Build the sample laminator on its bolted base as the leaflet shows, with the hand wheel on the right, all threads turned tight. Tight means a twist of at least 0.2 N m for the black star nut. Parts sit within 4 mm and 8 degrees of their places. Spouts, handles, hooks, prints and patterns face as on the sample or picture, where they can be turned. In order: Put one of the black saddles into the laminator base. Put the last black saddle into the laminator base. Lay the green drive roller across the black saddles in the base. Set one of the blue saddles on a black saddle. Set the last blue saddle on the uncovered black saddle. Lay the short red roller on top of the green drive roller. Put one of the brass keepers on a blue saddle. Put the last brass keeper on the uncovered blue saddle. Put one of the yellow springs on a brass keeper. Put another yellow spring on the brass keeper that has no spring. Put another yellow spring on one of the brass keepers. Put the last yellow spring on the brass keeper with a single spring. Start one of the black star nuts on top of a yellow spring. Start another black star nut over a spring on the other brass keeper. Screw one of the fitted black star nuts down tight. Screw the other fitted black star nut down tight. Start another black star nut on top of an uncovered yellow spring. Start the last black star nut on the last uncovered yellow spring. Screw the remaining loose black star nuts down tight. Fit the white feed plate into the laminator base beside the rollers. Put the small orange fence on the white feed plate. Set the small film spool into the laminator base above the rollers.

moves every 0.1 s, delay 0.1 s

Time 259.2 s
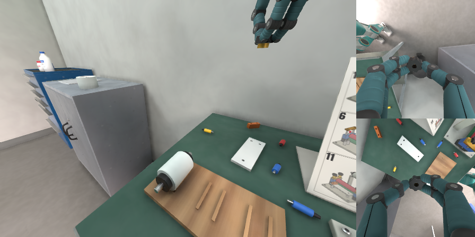C526 R542496317501600500498500400020t500480645i512517646m488518646e594428265 L406514295500600500430500571020t500519645i512481647m488482646e367457231 E500526

R455528494500483500500e472509518
R459525495500485500500i500490497e473510516
R466524495500488500500e476511514
R476514497501491501500e484507508
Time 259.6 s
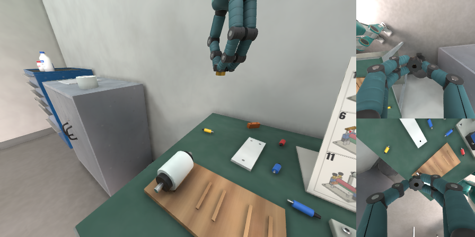C526 R523508315501600499523499403020t500480645i512517646m488518646e582432273 L406514295500600499430500571020t500519645i512481647m488482646e367457232 E500526

R486509498500494501500i500489496e490505505
R494504499
Li500515494
hold
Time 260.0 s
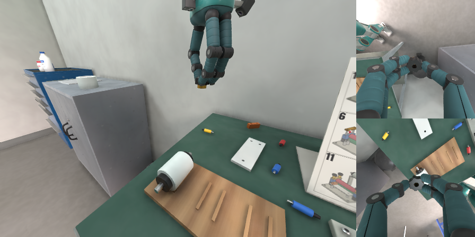C526 R515513314500600500533500405020t500480645i512517646m488518646e577434276 L406515295500600500430500571020t500519645i512481647m488482646e367457231 E500526

hold
hold
hold
R500500500 B499500495
B498499486
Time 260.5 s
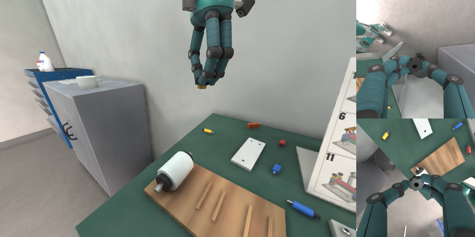C526 R516513314500600500532500405020t500480645i512517646m488518646e577434276 L406515295500600500430500571020t500519645i512481646m488483646e367457231 E500526

B496499476
B494498466
B492498457
B491497449
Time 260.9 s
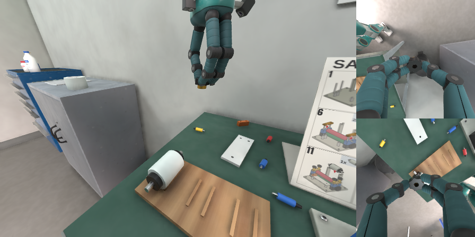C526 R516513314500600500532500405020t500480645i512517646m488518646e577434276 L406515295500600500430500571020t500519645i512481646m488483646e367457231 E500526

B490497442
B489497435
B488497429
B487497425
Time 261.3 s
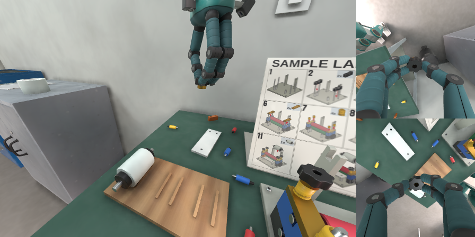C526 R516513314500600500532500405020t500480645i512517646m488518646e577434276 L406515295500600499430500571020t500519645i512481646m488483646e367457231 E500526

B487497422
B487497420
B486496420
B486496420
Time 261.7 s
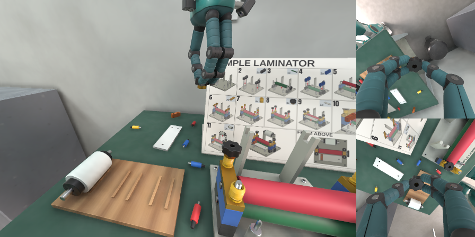C526 R516513314500600500532500405020t500480645i512517646m488518646e577434276 L406514295500600499430500571020t500519645i512481646m488483646e367457231 E500526

B487497422
B487497425
B488497430
B489497435
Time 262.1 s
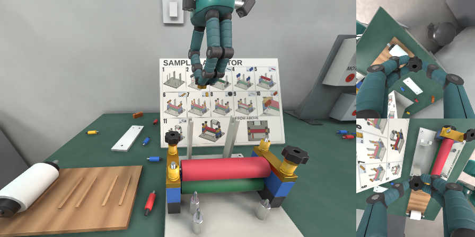C526 R516513314500600500532500405020t500480645i512517646m488518646e577434276 L406514295500600499430500571020t500519645i512481646m488483646e367457231 E500526

B490497442
B491497449
B493498458
B495499467
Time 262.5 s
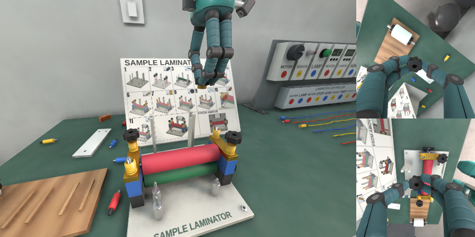C526 R516513314500600500532500405020t500480645i512517646m488518646e577434276 L406514295500600499430500571020t500519645i512481646m488483646e367457231 E500526

B496499476
B498499486
hold
hold
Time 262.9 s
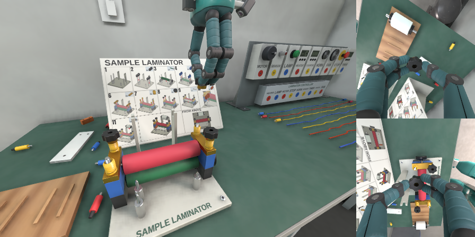C526 R516513314500600500532500405020t500480645i512517646m488518646e577434276 L406515295500600499430500571020t500519645i512481646m488483646e367457231 E500526

hold
hold
hold
R500504500 L506501499500503500500
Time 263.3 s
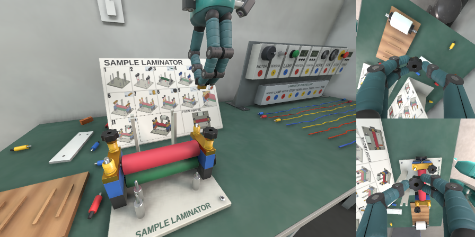C526 R516513314500600500532500405020t500480645i512517646m488518646e577434276 L406515295500600500430500571020t500519645i512481646m488483646e367457231 E500526

R499510500 L512503498501508499500
R498519501 L523505497501515499500
R497526501499499501500 L533507495502522498500
R497530501e496514507 L543510494502528497500
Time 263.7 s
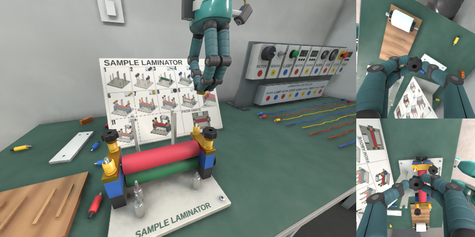C526 R515517314500600500532500405020t500480645i512517646m488518646e576437277 L412516294501600500439500579020t500519645i512481646m488483646e368458233 E500526

R498528501e495512506 L549512493502531496500
R498521501e496509505 L552511492502533496500
R499514500 L552512492501534496500
L552512493501534496500
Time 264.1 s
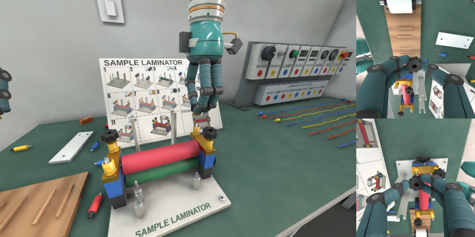C526 R514529314499600499533499406020t500480645i512517646m488518646e574442280 L432521291506600502480499598020t500519645i512481646m488483646e371463242 E500526

R500501500 L552511493500533495500
L552512492500533495500e525516535
L550512492500533496500
L545510493499529496500
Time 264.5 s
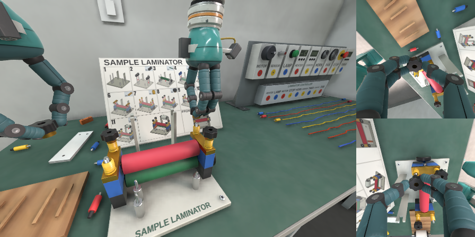C526 R514530314499600499533499406020t500480645i512517646m488518646e574443281 L455526287512599498531499595020t500519645i512481646m488483646e380470258 E500526

L539509495498524497500
L527507497499517498500
R500499500 L516504498500511498500
L507501498
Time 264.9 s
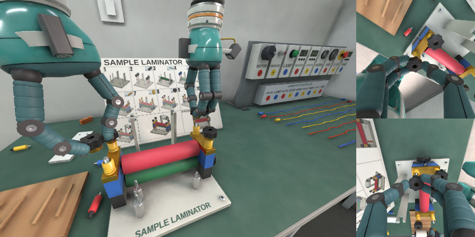C526 R514530314499600499533499406020t500480645i512517646m488518646e574443280 L471530285514599491563498578020t500519645i512481646m488483646e391476269 E500526

hold
L500500500
hold
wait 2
R501504501 L500503500500500502500
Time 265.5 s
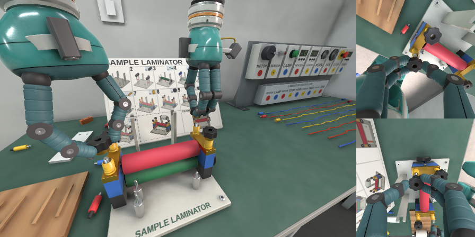C526 R514530314499600499533499406020t500480645i512517646m488518646e574443280 L473530285515598490566497575020t500519645i512481646m488483646e393477270 E500526

R502508501 L501506501500500503500
R502510501499500500500 L502509501
R501510501 L501509500500500502500
R500508500 L500507500
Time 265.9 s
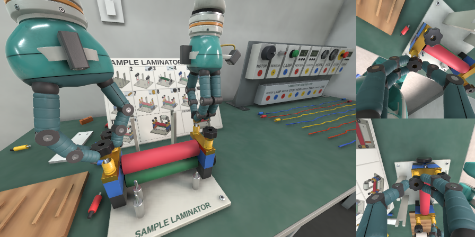C526 R515533315499600498533499406020t500480645i512517646m488518646e574444281 L473533285512599490566499575020t500519645i512481646m488483646e394478271 E500526

R500505500 L500504500
hold
L500501500
Rt500516494
hold
R501500500500502500500t500518493i500487495m500486495 Lt500488496i500511496m500507498
